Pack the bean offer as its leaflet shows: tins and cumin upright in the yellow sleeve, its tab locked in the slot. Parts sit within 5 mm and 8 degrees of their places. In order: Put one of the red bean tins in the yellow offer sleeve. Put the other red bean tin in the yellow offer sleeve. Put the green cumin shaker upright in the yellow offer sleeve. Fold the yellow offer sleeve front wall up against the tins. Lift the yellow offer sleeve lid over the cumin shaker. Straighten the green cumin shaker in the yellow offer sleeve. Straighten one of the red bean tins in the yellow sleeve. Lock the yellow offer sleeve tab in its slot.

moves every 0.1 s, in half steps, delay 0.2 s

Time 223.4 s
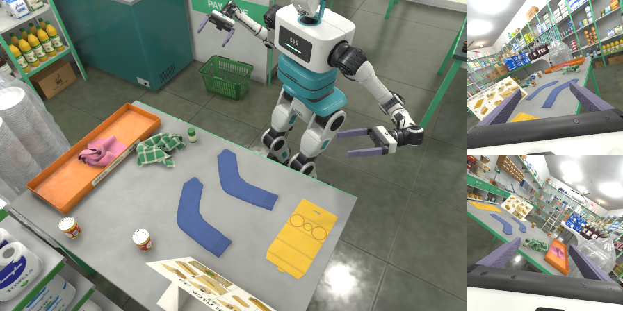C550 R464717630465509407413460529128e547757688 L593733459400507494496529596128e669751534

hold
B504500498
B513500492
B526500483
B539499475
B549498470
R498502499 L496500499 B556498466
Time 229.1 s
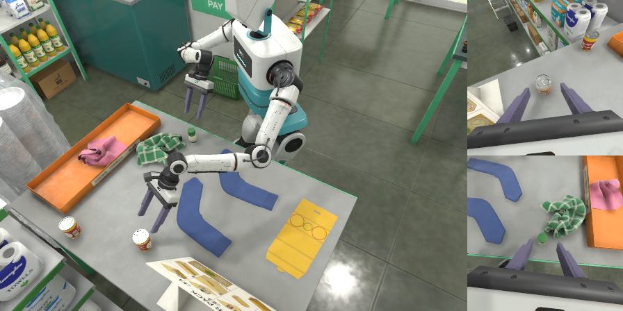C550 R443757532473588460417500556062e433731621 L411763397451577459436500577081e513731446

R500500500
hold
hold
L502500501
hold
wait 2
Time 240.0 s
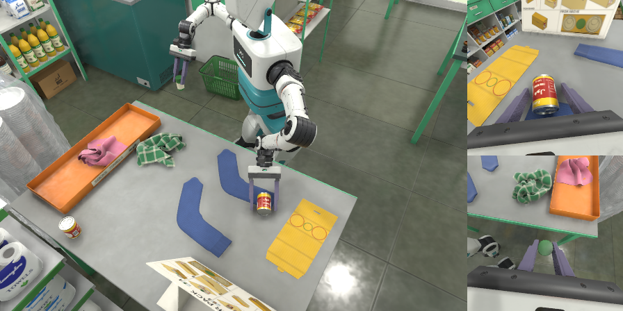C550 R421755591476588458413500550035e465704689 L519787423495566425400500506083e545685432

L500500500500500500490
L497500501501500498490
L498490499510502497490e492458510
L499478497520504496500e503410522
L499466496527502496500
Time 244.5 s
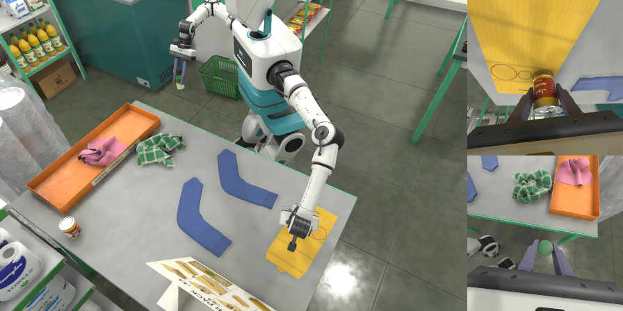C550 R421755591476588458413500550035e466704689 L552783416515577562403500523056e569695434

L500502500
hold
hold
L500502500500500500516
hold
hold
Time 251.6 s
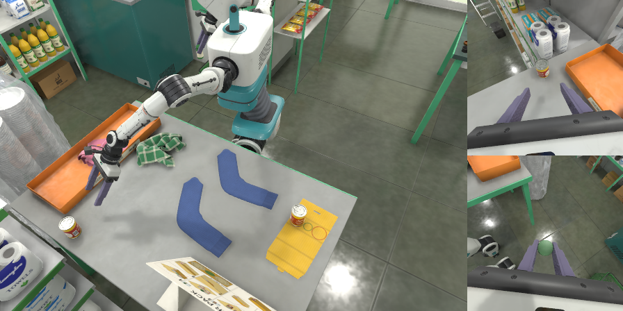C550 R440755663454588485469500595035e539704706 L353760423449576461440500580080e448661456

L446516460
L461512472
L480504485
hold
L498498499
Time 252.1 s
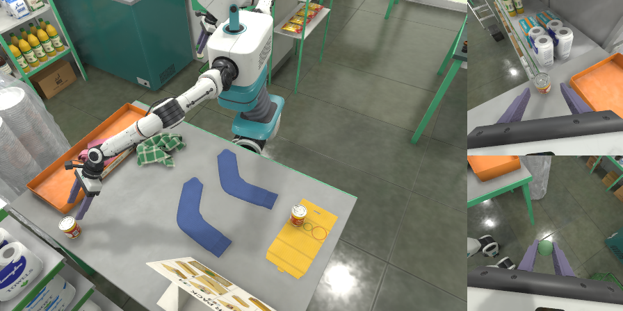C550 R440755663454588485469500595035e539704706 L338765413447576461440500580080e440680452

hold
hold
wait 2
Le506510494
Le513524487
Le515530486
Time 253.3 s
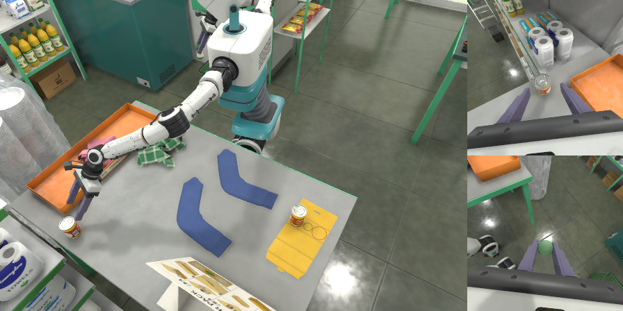C550 R440755663454588485469500595035e539704706 L338765413447575461441499580080e444688449

L484522486
L479538476e490616509
L474550470e478602526
L469548473e461584539
L469550473497498501500e452564547
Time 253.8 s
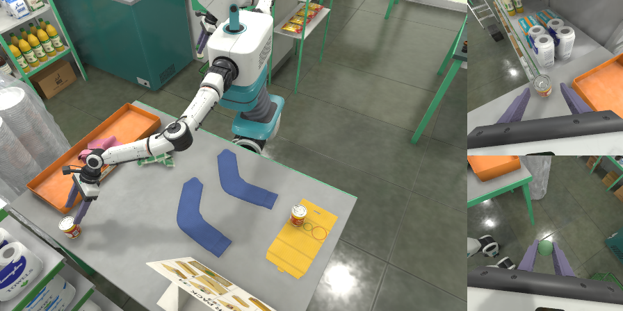C550 R440755663454588485469500595035e539704706 L336768411447576461441500580080e444706449

L471548473
L474538476
L482526483
L492512491
hold
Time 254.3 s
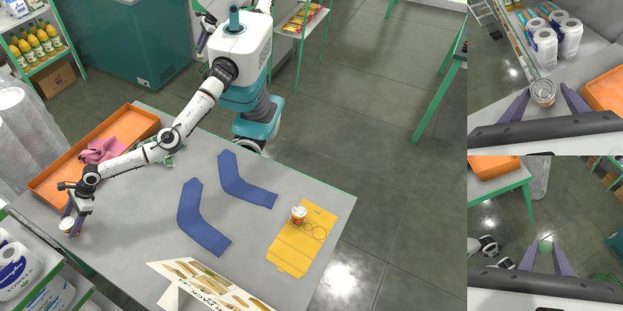C550 R440755663454588485469500595035e539704706 L327782403447576461440500580080e430721461

hold
L501500498500500500500
hold
hold
L501500498500500500460
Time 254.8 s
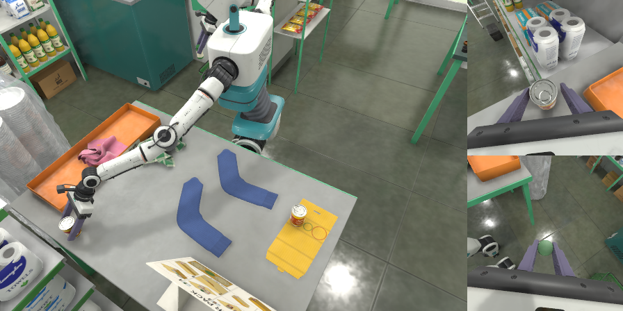C550 R440755663454588485469500595035e539704706 L326784402447575461440500580080e428722464

L500500500500500500460
L500500500500500500460
L500500500500500500460
L500500500500500500490
L500500500500500500490
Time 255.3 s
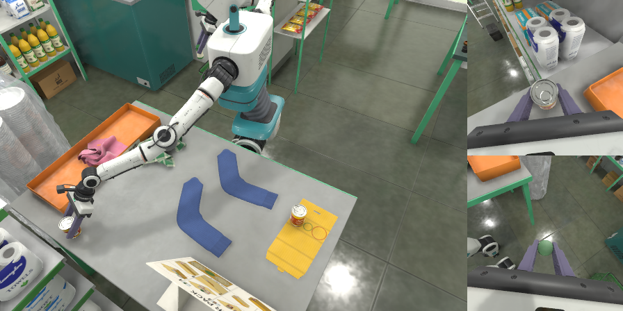C550 R440755663454588485469500595035e539704706 L326784402447575461440500580056e428722464

L504488501500500500490
L509464505
L514434509
L522414516
L528414524500504500500
L530430536500510500500e554394449
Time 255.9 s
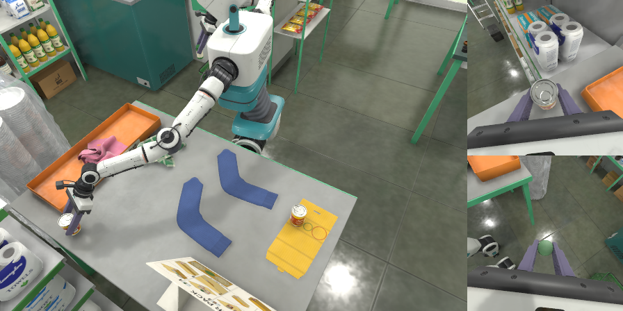C550 R440755663454588485469500595035e539704706 L328779403447575460440500580056e433719458

L533450552502514501500
L544472564503516499500
L552488571501520498500e528366505
L560492571501522498500e535398510
L564494577503524499500
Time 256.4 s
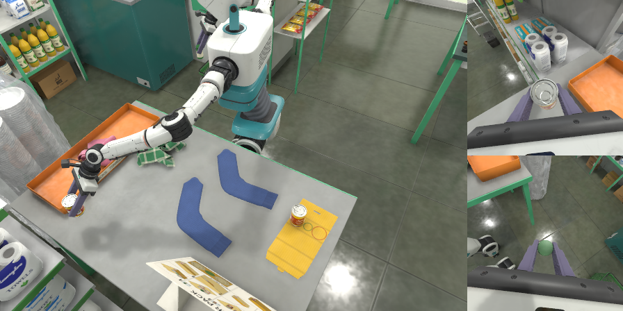C550 R440755663454588485469500595035e539704706 L337761415443574465448500585056e446686448

L566494584503524499500
L565494588503526499500
L560494590501526498500
L554494590500526500500
L548494593502526501500
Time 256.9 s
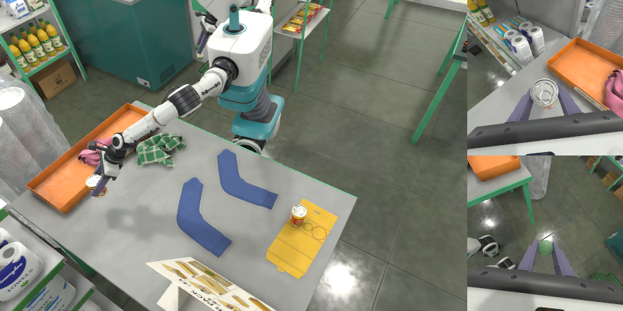C550 R440755663454588485469500595035e539704706 L354759437437575479468500595056e457664450

L543496595502526501500e532488500
L536496597500526500500
L529494601500526500500
L522494603500526500500
L517496603500526500500e494504498
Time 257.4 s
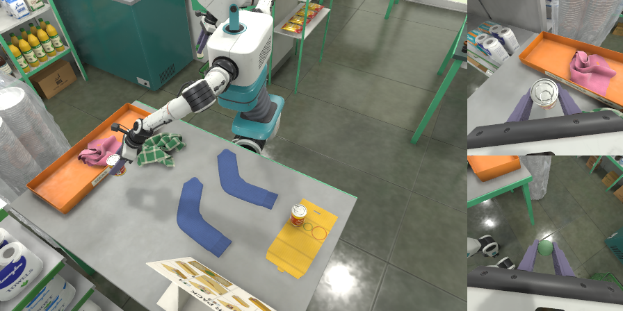C550 R440755663454588485469500595035e539704706 L367758463434575495492500600056e468661450

L512496606502524501500e484508499
L510496607503524499500
L505496609500526500500
L503496609500526500500
L503496609502524501500
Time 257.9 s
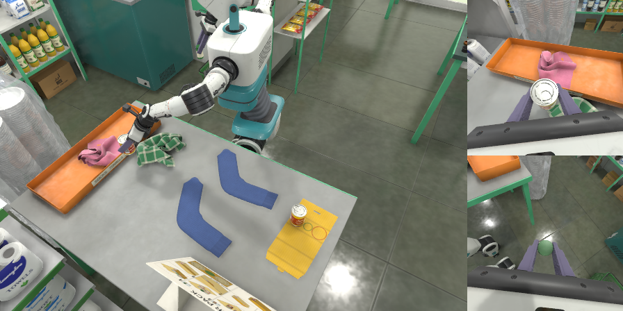C550 R440755663454588485469500595035e539704706 L371757492435575510516500599056e465664449

L503496609502524501500e449554495
L505496609502526501500
L505496609500526500500
L507496608500524500500
L510496605502522501500
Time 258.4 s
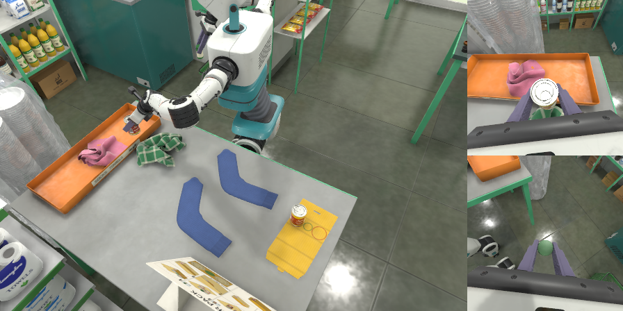C550 R440755663454588485469500595035e539704706 L372757522439575525539500592056e452678447

L512496606502520501500e441662549
L516494607502518501500
L522494607502518501500
L526496604502516501500e442570584
L528496603502514501500e444552589
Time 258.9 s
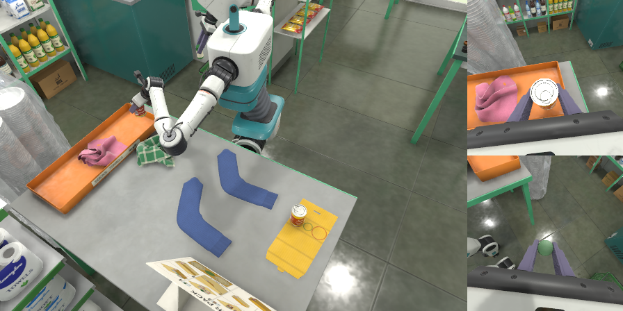C550 R440755663454588485469500595035e539704706 L375756552446575537557500582056e435720457

L533496602502514501500e450544595
L535496601500514500500e454538596
L538496600500512500500
L540496598502510501500
L540494598502510501500
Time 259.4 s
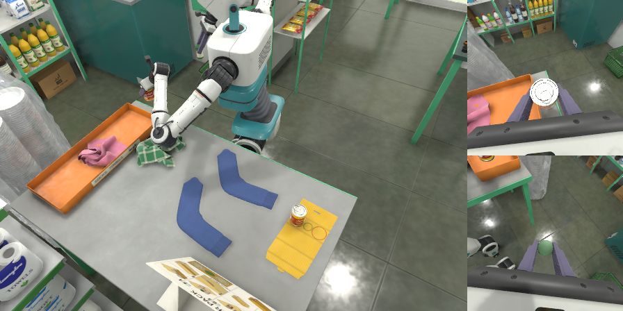C550 R440755663454588485469500595035e539704706 L383755580451575544568500574056e420735482

L538494598501512498500
L539496596501512498500
L533496581502510501500
L526496560502506501500
L514498532502504501500
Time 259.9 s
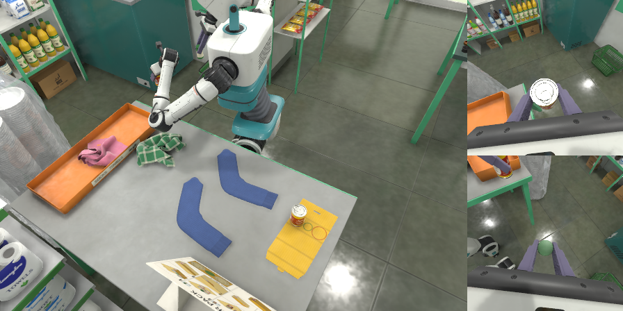C550 R440755663454588485469500595035e539704706 L393754608457576549575500566056e413740510

L505498510
hold
hold
L500500500
B497500502
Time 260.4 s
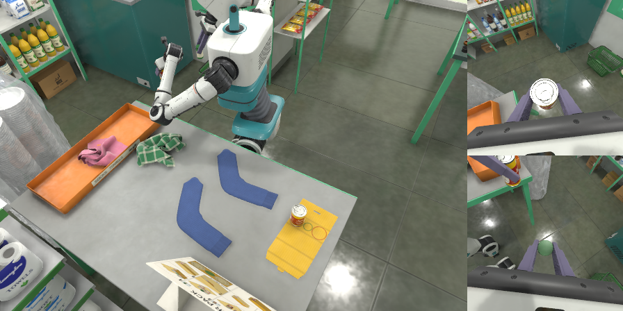C550 R440755663454588485469500595035e539704706 L397754616458575551577500564056e413740517

B492500508
B484500514
L503496499500500500500 B476500521
B469499527
R501498498 L501498498 B463499533
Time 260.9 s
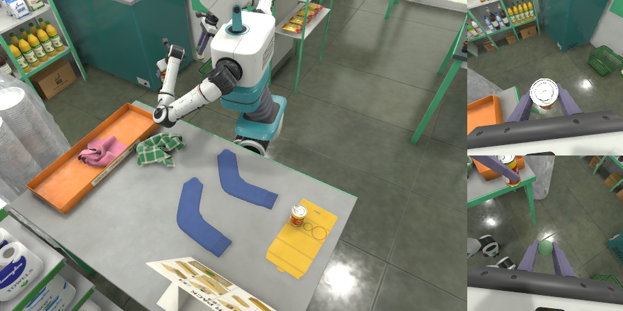C550 R442755659455588484466500594035e539704705 L400754611456575550575500566056e417740514

B456498538
L501498496 B451498544
B446498548
B441497552
B437497555
